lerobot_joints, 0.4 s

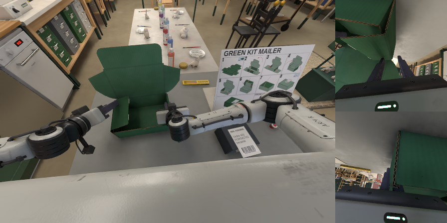R joints 61 24 -101 117 2 -89 97, 488 -39 39, 81 6 -59, -8 100 0, 9. L joints 77 73 -113 141 -3 -57 120, 460 224 102, 82 -17 -55, -8 91 -40, 48. Torso joints 357. Base. Head -5 57. Camera 138 -7 512, 54 -5 -84, -9 -100 0
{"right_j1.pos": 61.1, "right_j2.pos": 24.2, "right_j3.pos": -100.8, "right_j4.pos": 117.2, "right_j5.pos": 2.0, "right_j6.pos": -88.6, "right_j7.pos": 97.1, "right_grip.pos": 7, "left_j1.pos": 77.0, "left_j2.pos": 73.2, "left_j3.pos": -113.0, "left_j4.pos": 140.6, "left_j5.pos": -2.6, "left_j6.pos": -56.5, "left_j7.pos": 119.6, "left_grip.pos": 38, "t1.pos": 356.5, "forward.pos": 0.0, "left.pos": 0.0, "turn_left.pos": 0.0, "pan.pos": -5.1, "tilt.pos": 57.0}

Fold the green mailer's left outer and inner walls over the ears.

{"right_j1.pos": 60.9, "right_j2.pos": 24.1, "right_j3.pos": -100.9, "right_j4.pos": 116.5, "right_j5.pos": 2.5, "right_j6.pos": -87.7, "right_j7.pos": 97.1, "right_grip.pos": 4, "left_j1.pos": 77.3, "left_j2.pos": 55.0, "left_j3.pos": -114.3, "left_j4.pos": 137.8, "left_j5.pos": 3.6, "left_j6.pos": -78.5, "left_j7.pos": 112.6, "left_grip.pos": 38, "t1.pos": 356.6, "forward.pos": 0.0, "left.pos": 0.0, "turn_left.pos": 0.0, "pan.pos": -5.1, "tilt.pos": 57.0}
